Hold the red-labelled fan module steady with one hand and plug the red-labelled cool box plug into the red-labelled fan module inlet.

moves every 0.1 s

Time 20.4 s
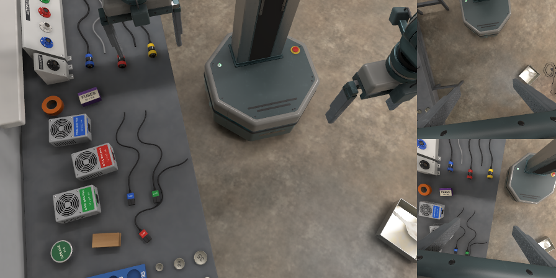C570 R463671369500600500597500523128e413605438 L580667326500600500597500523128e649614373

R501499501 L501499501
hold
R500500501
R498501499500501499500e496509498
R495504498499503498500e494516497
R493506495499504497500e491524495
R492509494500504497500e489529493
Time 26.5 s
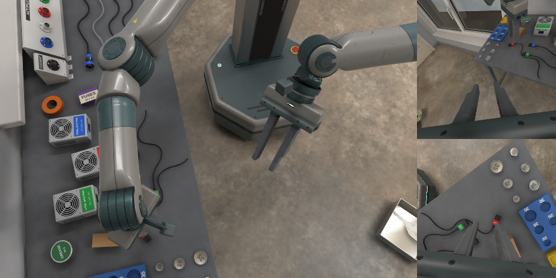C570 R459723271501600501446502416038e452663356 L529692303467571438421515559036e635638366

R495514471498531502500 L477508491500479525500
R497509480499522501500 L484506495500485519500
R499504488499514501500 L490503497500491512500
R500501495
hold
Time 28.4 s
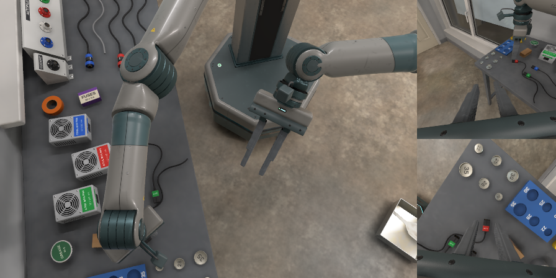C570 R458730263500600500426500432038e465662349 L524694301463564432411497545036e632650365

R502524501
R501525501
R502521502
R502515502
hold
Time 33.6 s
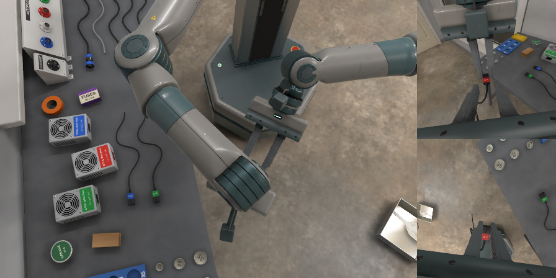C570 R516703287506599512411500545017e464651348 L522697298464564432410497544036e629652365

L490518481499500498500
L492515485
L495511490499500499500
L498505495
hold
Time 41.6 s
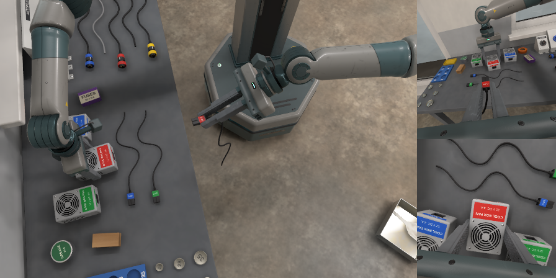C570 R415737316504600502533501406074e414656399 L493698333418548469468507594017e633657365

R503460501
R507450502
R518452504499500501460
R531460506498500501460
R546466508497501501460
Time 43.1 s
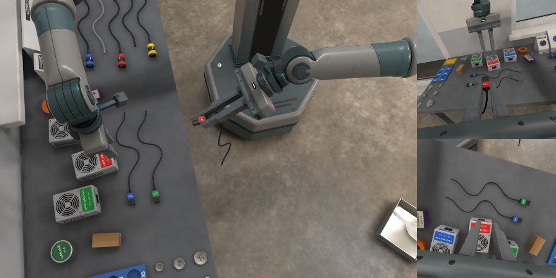C570 R433712319502600498532498405040e412651403 L493698333418548469468507594017e633657365

R457516494502499499540
R453518493502498499537
R458517494502499499500
R470511496
R483506498
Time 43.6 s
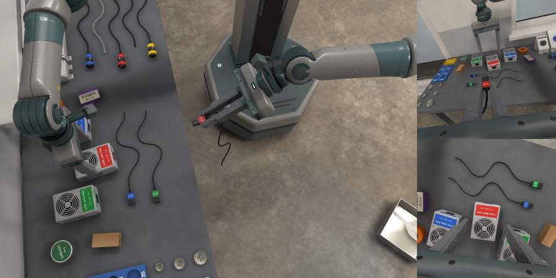C570 R417719316504600501534500406089e413653401 L493698333418548469468507594017e633657365

hold
hold
hold
hold
R500503502
R501509502
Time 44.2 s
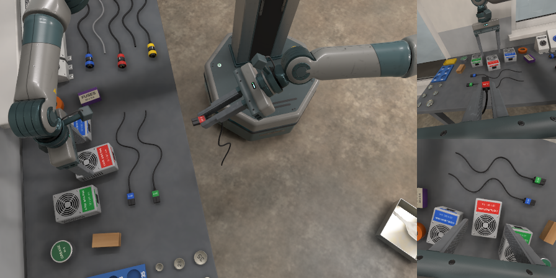C570 R415720315504600501534500406089e413653400 L493698333418548469468507594017e633657365

R501520502500499500500
R501529501
R500536501
R500537502
R500529502
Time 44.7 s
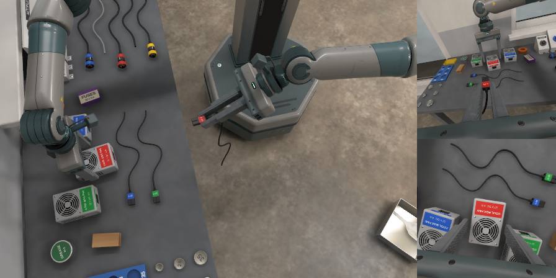C570 R415732315504600501534500406089e414656400 L493698333418548469468507594017e633657365

R501519502
R501509501
hold
hold
R501499501500500501460
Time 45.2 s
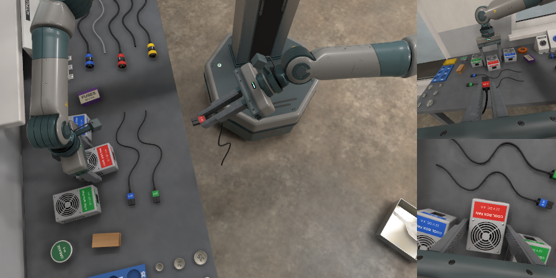C570 R415737315504600501534500406089e414657400 L493698333418548469468507594017e633657365

R501499501500500501460
R501498501500500500460
R501499501500500500490
R500498502500500500490
R500498502500500500490
hold
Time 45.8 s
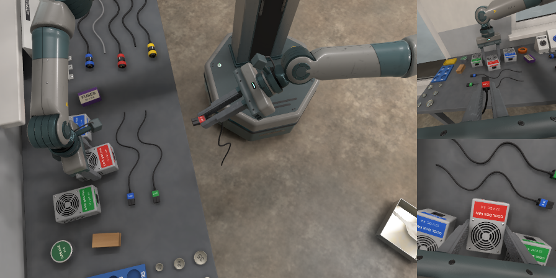C570 R414737316503600501534500406074e414657400 L493698333418548469468507594017e633657365

hold
R501498501
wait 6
R501487501
R502475501
R504459501
R508450502499500501500
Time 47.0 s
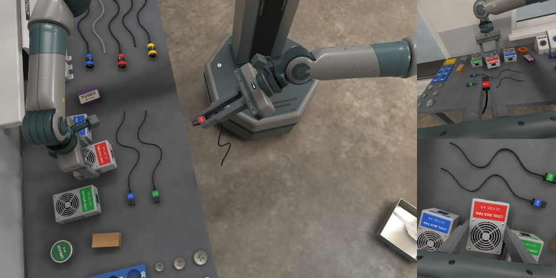C570 R415729315503600501534500406074e413656400 L493698333418548469468507594017e633657365

R518452504
R531459506498501501500
R546465508498501501500
R557465510497501501500
R564463512497501501500
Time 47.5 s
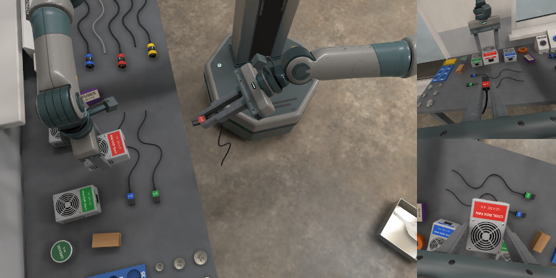C570 R430713318501600498533497406074e412652403 L493698333418548469468507594017e633657365

R568462513497501501500
R570462512496501501500e505496487
R569464513497501501500e507496481
R566469513497501501500e510497479
R561476514e510498478
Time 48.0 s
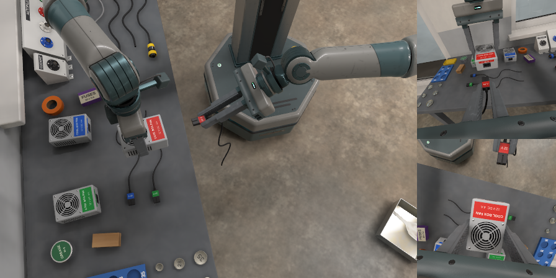C570 R457700323498600493532493405074e414651399 L493698333418548469468507594017e633657365

R549485513499500500500
R536492510
R522497507
R513498504
hold
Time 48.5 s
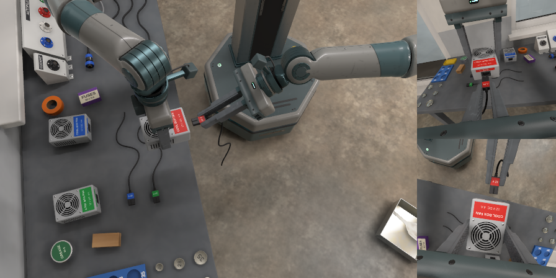C570 R469697326498600492532493405074e416650394 L493698333418548469468507594017e633657365

R503498502
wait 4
R500499502
hold
hold
hold
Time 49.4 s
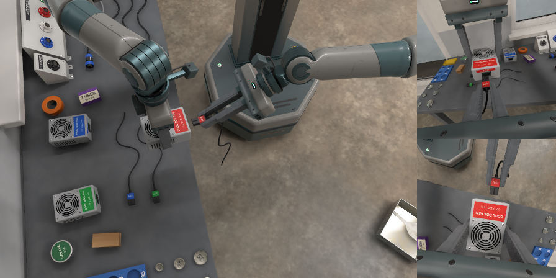C570 R469698326499600492532493406074e416651394 L493698333418548469468507594017e633657365

R501498501 L498499502500500501500
L496500502
L493500502501501502500
L492500501
L491499499
